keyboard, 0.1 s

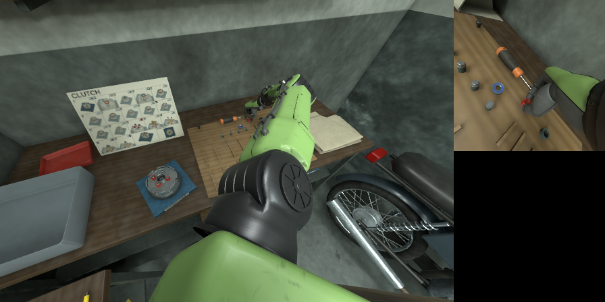R 132 589 704, 0 100 0, -68 0 73, 5, tips 15 32 124, 16 59 126, 7 44 67, -10 41 59. Base. Head -66 52. Camera 623, 0 79 61, 100 0 0

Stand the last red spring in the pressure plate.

> a3 r8 k1 q2 x5
